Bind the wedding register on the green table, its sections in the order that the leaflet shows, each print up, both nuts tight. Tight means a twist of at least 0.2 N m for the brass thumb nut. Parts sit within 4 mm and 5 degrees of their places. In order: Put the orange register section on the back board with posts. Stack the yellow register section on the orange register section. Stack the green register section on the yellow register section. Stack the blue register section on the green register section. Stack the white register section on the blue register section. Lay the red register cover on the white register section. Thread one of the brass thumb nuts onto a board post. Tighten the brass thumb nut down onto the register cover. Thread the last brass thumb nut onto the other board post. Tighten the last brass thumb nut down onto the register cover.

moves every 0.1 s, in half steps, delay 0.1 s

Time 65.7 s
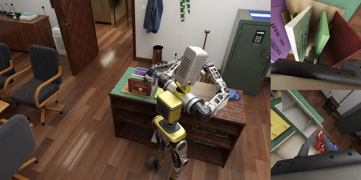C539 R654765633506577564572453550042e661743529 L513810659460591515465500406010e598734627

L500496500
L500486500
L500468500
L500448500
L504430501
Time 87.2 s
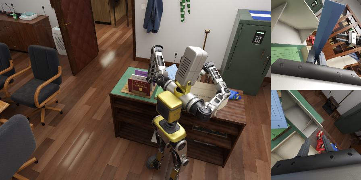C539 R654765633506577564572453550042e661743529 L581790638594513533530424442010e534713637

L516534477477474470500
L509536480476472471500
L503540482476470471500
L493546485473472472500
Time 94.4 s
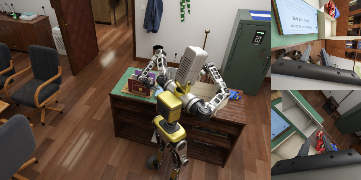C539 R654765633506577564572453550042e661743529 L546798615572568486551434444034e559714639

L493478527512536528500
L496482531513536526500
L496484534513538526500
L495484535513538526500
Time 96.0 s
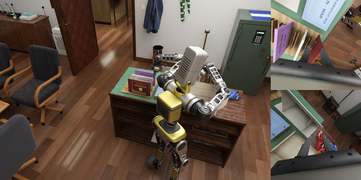C539 R654765633506577564572453550042e661743529 L537786655472596500483495402034e608719611

L483492549515530525500e514514487
L485494539512522521500e511514491
L491496528510516514500
L494498515506510509500
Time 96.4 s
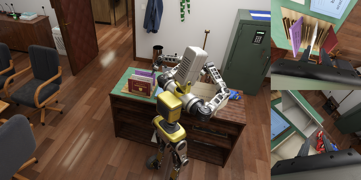C539 R654765633506577564572453550042e661742529 L534784663460591514467500406034e611721610

hold
hold
L494508501
L487520505
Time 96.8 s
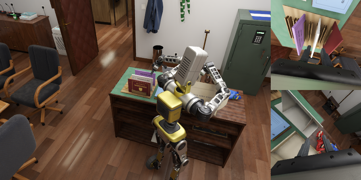C539 R654765633506577564572453550042e661742529 L533785664458589517464501407034e611722610

L473536511
L463548515
L460556516
L463558515
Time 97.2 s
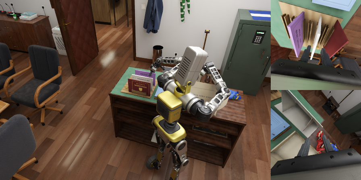C539 R654765633506577564572453550042e661742529 L527793667458589516465500406034e606727618

L466554513
L473548511501500503500e476522527
L479542510
L483536507
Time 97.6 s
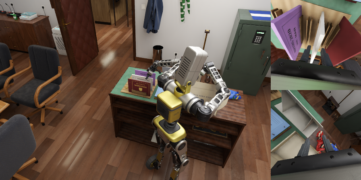C539 R654765633506577564572453550042e661742529 L520805670457589516465500406034e600732624

L488526504
L493514503
L497506501
hold
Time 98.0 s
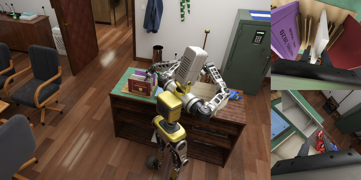C539 R654765633506577564572453550042e661742529 L518810671457589516465500406034e599735626

hold
hold
L500500500500500500466
hold
hold
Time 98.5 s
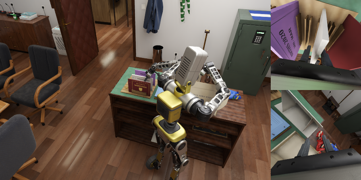C539 R654765633506577564572453550042e661742529 L518810671457589516465500406010e599735626

hold
L500494500
L500486500
L499468502
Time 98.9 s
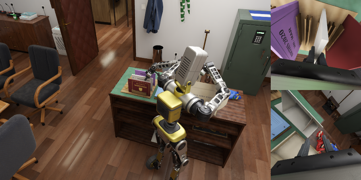C539 R654765633506577564572453550042e661742529 L518809671457589516465500406010e599734626

L502448501
L503432499501496498500
L504424501502490497500
L510420502503480492500e498462492
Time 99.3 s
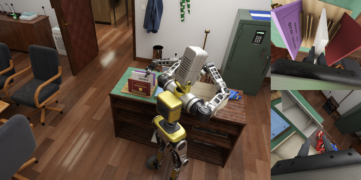C539 R654765633506577564572453550042e661742529 L518795671458590515468501405010e600728624

L515420503504470488500e493464495
L515422503505462486500e491472499
L514424505503458485500e486472503
L514426507504456483500e478470507
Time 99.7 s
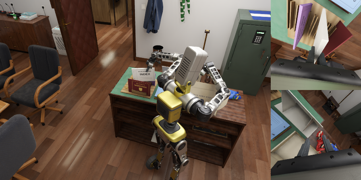C539 R654765633506577564572453550042e661743529 L522776672467594504500505400010e597720624

L513430509507456483500e474470509
L512436508507456483500e475472507
L513440509507456483500e472472509
L512444508508456481500e471472507
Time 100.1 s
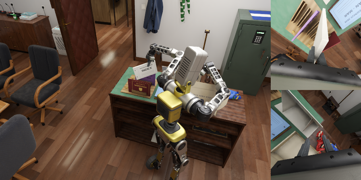C539 R654765633506577564572453550042e661742529 L525764673479598500531507405010e591714626

L512452508508458481500e472472505
L514460505508458481500e476474503
L517466504509458480500e481476499
L518472503510460478500e485480497
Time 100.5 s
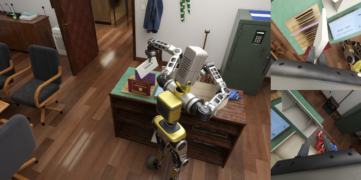C539 R654765633506577564572453550042e661742529 L528754675497600503565504424010e586708627

L519478501509460477500e489482495
L520488499507460476500e490482493
L521496498508462474500
L521506495508464471500
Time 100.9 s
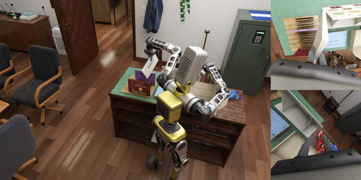C539 R654765633506577564572453550042e661743529 L532752674512599510583495444010e583704626

L520516489506466467500
L519530484502470465500
L516542477502472462500
L512556465501476460500
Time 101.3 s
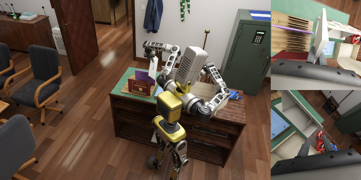C539 R654765633506577564572453550042e661743529 L536759671535592518590473465010e580702626

L510568451500480458500e460490512
L512576438498482460500e454492514
L515578425497486462500
L522574415499488463500
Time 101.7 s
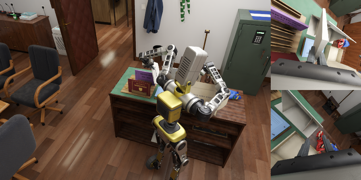C539 R654765633506577564572453550042e661743529 L539775658558578524581446478010e570701630

L528568410501488464500
L535560410501486464500
L542554415502486462500
L545550429505482462500
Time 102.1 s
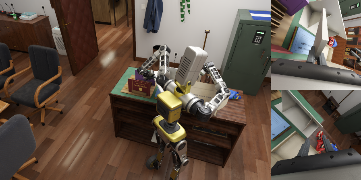C539 R654765633506577564572453550042e661743529 L548791636576555534563423485010e554706635

L546548444506478460500
L545546463507476459500
L539544478506474460500
L533546494505472462500
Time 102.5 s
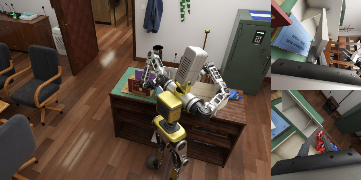C539 R654765633506577564572453550042e661743529 L557800629580532550542410491010e528722638

L528552505503472461500
L524556514498476460500
L524558519496482461500
L519556518495486465500
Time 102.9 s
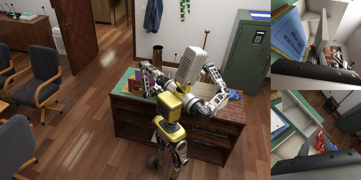C539 R654765633506577564572453550042e661743529 L563813632576509565514401497010e510746632

L514552515497490473500
L509540508497494483500
L504524505498498492500
L502510501
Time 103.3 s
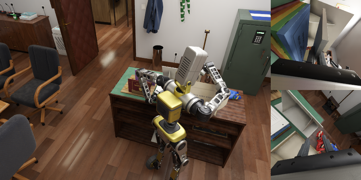C539 R654765633506577564572453550042e661743529 L565822635573500569500400500010e506759626

L500502500
hold
hold
L498500499502500497500
L498504499
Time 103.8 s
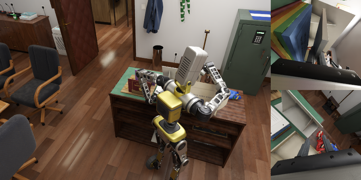C539 R654765633506577564572453550042e661743529 L565823635573500569500400500010e506760626

L498508499502500497500
L498510499
L500508500
L500508500
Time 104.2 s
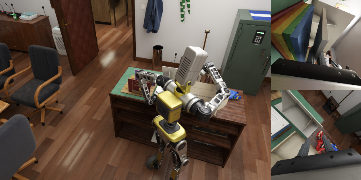C539 R654765633506577564572453550042e661743529 L564825634573499568499400500010e505762625

L500508500
L500508500
L500506500498500499500
L500504500497500501500
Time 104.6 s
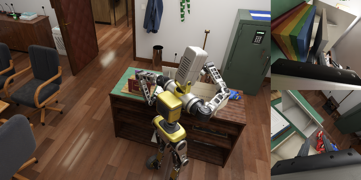C539 R654765633506577564572453550042e661743529 L565827635573500568499400500010e505763624

L500504500498500503500
L500504500498500503500
L500502500496500502500
L500502500496500502500
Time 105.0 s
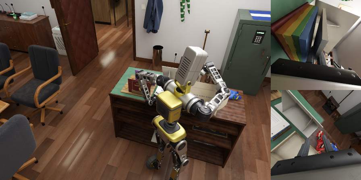C539 R654765633506577564572453550042e661743529 L565828635573504568502400503010e505762625

L502504501498500503500
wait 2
L500498500
hold
L500498500501500498504
L500496500
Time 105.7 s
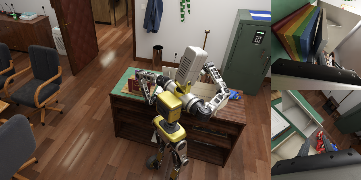C539 R654765633506577564572453550042e661743529 L565829635573507568504400505010e506762625

L500496500500500500510
L500496500500500500503
L497498498
L495496494500500500505
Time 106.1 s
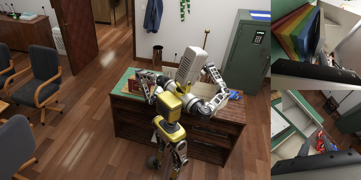C539 R654765633506577564572453550042e661743529 L565828635573507568505400505013e506761625

L487496486
L478498480
L472500473
L467502470
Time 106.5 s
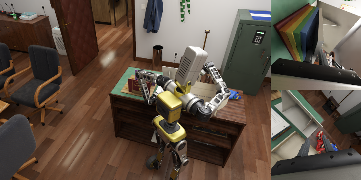C539 R654765633506577564572453550042e661743529 L561828631573507568505400505018e505761625

L465498466
L463494465
L467486467500500500503
L472470473
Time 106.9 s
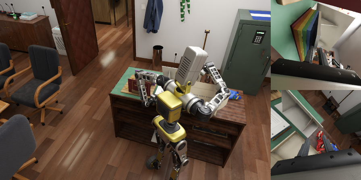C539 R654765633506577564572453550042e661743529 L553827624573507568505400505018e503761623

L486456485500502500509
L503448499501504503500
L518454505503510509505
L528472502505518518500
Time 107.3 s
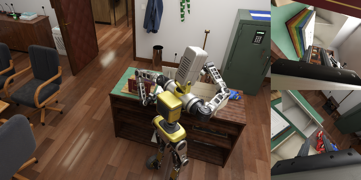C539 R654765633506577564572453550042e661743529 L552817622574509566507400505034e506752628

L525490495506524523500
L516502487507530529500
L504502481509534533500
L492492480511536534500
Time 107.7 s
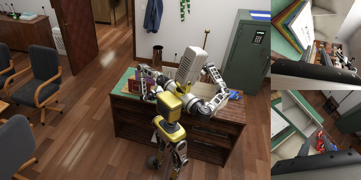C539 R654765633506577564572453550042e661743529 L556815619584524549530405495034e512742633

L484484481512536532500
L477478484513534531500
L472474488516536530500
L467470492516536530500
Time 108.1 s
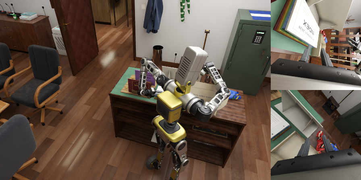C539 R654765633506577564572453550042e661743529 L552811616587539531547414478034e523729638

L466466496513536531500
L467464502514536529500
L468466504514538529500
L468466507512538528500
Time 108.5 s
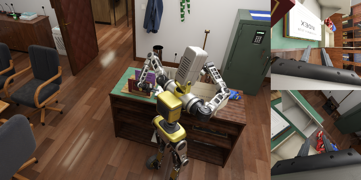C539 R654765633506577564572453550042e661743529 L544804616581557512555431454034e539718640

L470466508512536528500
L472466509513536531500
L475466512513536531500
L475468515511536530500
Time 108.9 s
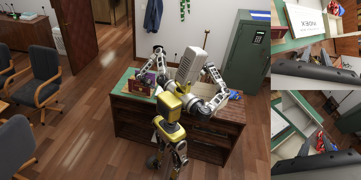C539 R654765633506577564572453550042e661743529 L538796618567574497553449432034e557710637

L476472517511536530500
L477476518513538531500
L478478521513538531500
L479482524513536531500
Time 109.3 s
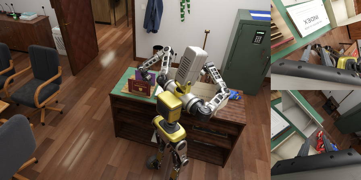C539 R654765633506577564572453550042e661743529 L532790622545588488540468414034e572706632

L479484527512536532500
L480486530512536532500
L480488532510534531500
L479490534510534531500
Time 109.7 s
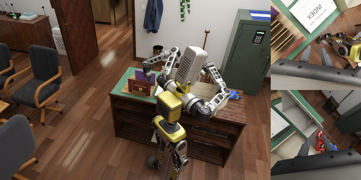C539 R654765633506577564572453550042e661743529 L528786628519597488521484403034e586707626

L479490534512536532500
L481490535513536531500
L482490534513536531500
L483492532512536532500e543512469
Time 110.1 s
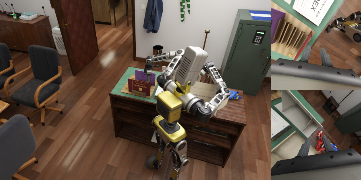C539 R654765633506577564572453550042e661743529 L523784637489599497492496400034e596711621

L486492527512534532500
L490492522512530528500
L490492518510524521500
L492494512506516516500
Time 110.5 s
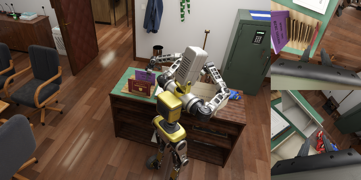C539 R654765633506577564572453550042e661743529 L520782642469595510470500405034e604713614

L497498505503510509500
hold
hold
hold
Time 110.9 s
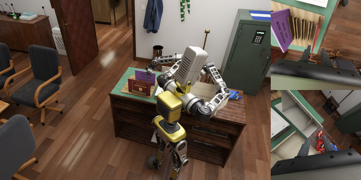C539 R654765633506577564572453550042e661743529 L520781642466593513466500406034e605714613

L506502499497504498500
L512504496493510495500
L520508492490520490500
L528512488483528486500
L534516482479534485500
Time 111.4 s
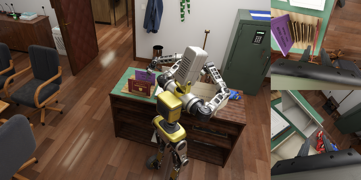C539 R654765633506577564572453550042e661743529 L524783641474596509452495412034e604711613

L536520479477538484500
L539524476476540481500e484476501
L537528472476542481500e483478503
L536534469478542482500e491486503
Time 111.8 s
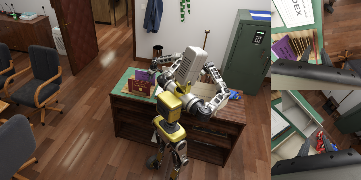C539 R654765633506577564572453550042e661743529 L531788636486599499430489429034e601707613

L538538466480542484519e493492503
L539542464481542485500
L541544462483544486540
L545546460483546486537
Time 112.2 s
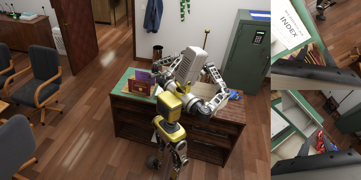C539 R654765633506577564572453550042e661743529 L540797628496599487410490458068e601706613

L549546461482546487531
L553548466484546489500
L555550470486546488500
L557552474488546489500
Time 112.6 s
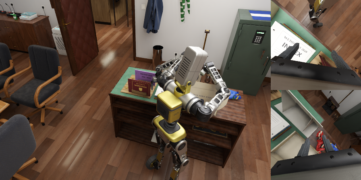C539 R654765633506577564572453550042e661743529 L551807620498597475400496494110e604710611

L555554480490544490500e520522489
L547554484488538492500e514526497
L539552493492532494500
L526548498496522495500
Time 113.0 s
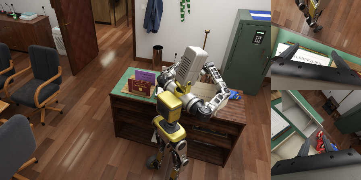C539 R654765633506577564572453550042e661743529 L563821616494594467404504528110e609716609

L516544501498510496500
L508538506
L503530507e504534508
L501520506500500500500e511532498
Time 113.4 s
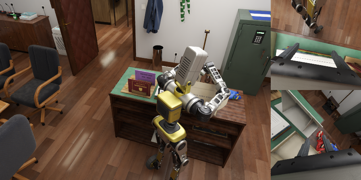C539 R654765633506577564572453550042e661743529 L565829616494594466406506533110e610723612

L501512503e513524492
hold
hold
hold
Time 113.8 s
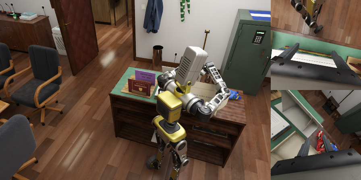C539 R654765633506577564572453550042e661743529 L565831617494594466406506533110e611727611

L501500503
L502500504
L501500506
L500500507
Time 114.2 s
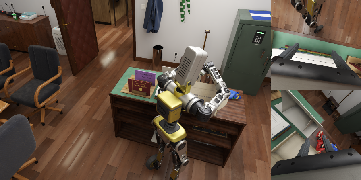C539 R654765633506577564572453550042e661743529 L566831618494594466406506533110e611727611

L500500507
L500500507
L500500507
L501500506
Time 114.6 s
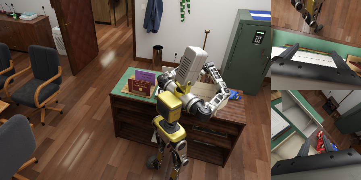C539 R654765633506577564572453550042e661743529 L566831619494594466406506533110e611727611

L501500506
L500502507
L500502507
hold
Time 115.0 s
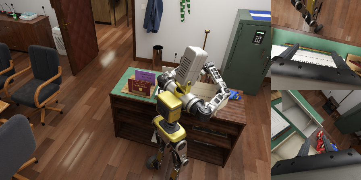C539 R654765633506577564572453550042e661743529 L566831620494594466406506533110e611727612

L501500503
hold
hold
L498500492
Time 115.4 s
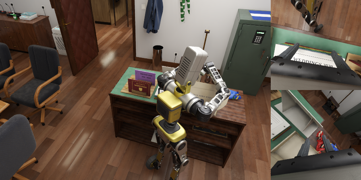C539 R654765633506577564572453550042e661743529 L566831621494594466406506533110e611727612

L500496483
L499488480
L496478481
L493462485502498501500
